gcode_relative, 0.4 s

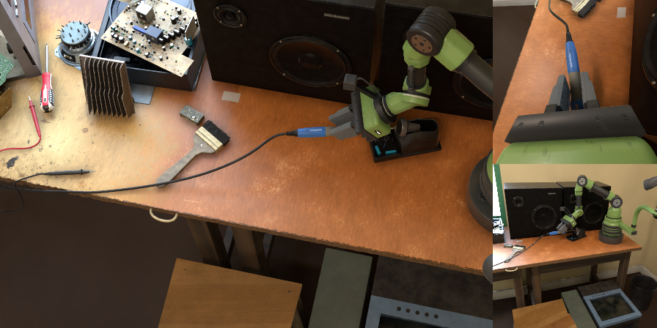R 363 -48 92, 79 23 -56, 28 -96 0, 22. Camera 208 779 1516, 20 -43 -88, -96 -24 -10

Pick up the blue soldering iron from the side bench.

G91 G1 X44.7 Y57.3 Z-6.9 A-1.1 B3.7 C0.7 S0.0
